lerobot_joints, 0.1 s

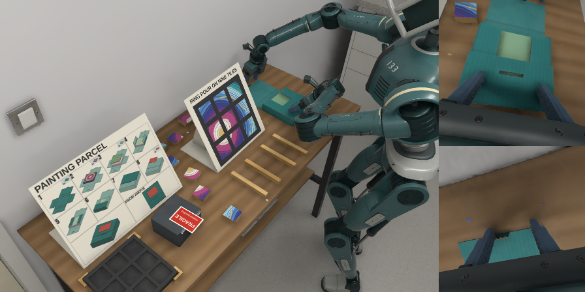R joints 81 37 -108 59 86 -59 55, 605 -333 23, 18 -10 -98, -48 -88 0, 60. L joints 65 -5 -105 97 21 -75 86, 370 -179 53, 57 -35 -75, -51 -86 1, 90. Torso joints 438. Base. Camera 367 1168 1129, 17 -68 -71, -97 -25 0
{"right_j1.pos": 81.0, "right_j2.pos": 36.6, "right_j3.pos": -108.2, "right_j4.pos": 58.7, "right_j5.pos": 85.7, "right_j6.pos": -59.0, "right_j7.pos": 55.4, "right_grip.pos": 55, "left_j1.pos": 64.8, "left_j2.pos": -5.4, "left_j3.pos": -104.6, "left_j4.pos": 97.1, "left_j5.pos": 21.4, "left_j6.pos": -75.0, "left_j7.pos": 85.6, "left_grip.pos": 82, "t1.pos": 438.0, "forward.pos": 0.0, "left.pos": 0.0, "turn_left.pos": 0.0}

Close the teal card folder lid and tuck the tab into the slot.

{"right_j1.pos": 80.0, "right_j2.pos": 33.7, "right_j3.pos": -107.2, "right_j4.pos": 53.6, "right_j5.pos": 87.0, "right_j6.pos": -59.5, "right_j7.pos": 52.8, "right_grip.pos": 55, "left_j1.pos": 64.2, "left_j2.pos": -5.0, "left_j3.pos": -104.6, "left_j4.pos": 96.8, "left_j5.pos": 21.9, "left_j6.pos": -73.6, "left_j7.pos": 85.7, "left_grip.pos": 81, "t1.pos": 437.6, "forward.pos": 0.0, "left.pos": 0.1, "turn_left.pos": 0.0}
